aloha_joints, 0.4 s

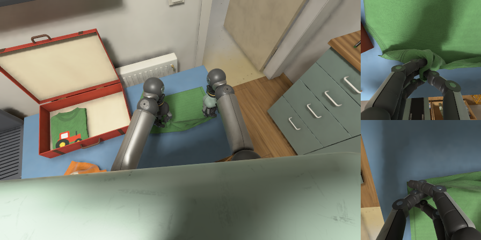R joints 14 -2 -2 80 -13 -105 -90, 507 -199 50, -17 -4 -98, -28 96 1, 0, tips 0 7 139, 23 -15 138, 0 21 152, -23 -15 138. L joints 9 -6 -20 92 1 -109 116, 459 58 88, -12 -1 -99, 10 -100 0, 1, tips 0 13 144, 23 5 144, 0 -5 148, -23 5 144. Torso joints 815. Base. Head -5 64. Camera 116 -6 800, 44 -4 -90, -8 -100 0
[0.151, -0.112, -0.352, 1.606, 0.013, -1.896, 2.022, 0.01, 0.000, 0.013, 0.144, 0.023, 0.005, 0.144, 0.000, -0.005, 0.148, -0.023, 0.005, 0.144, 0.251, -0.034, -0.037, 1.404, -0.229, -1.831, -1.578, 0.00, 0.000, 0.007, 0.139, 0.023, -0.015, 0.138, 0.000, 0.021, 0.152, -0.023, -0.015, 0.138, 0.815, 0.000, 0.000, 0.000, -0.083, 1.115]

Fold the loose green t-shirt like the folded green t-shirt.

[0.213, -0.117, -0.313, 1.470, -0.038, -1.815, 1.910, 0.00, 0.000, 0.002, 0.139, 0.023, 0.005, 0.144, 0.000, 0.005, 0.143, -0.023, 0.005, 0.144, 0.328, -0.031, -0.057, 1.274, -0.221, -1.832, -1.567, 0.00, 0.000, 0.024, 0.126, 0.023, -0.015, 0.138, 0.000, -0.018, 0.135, -0.023, -0.015, 0.138, 0.815, 0.000, 0.000, 0.000, -0.083, 1.115]
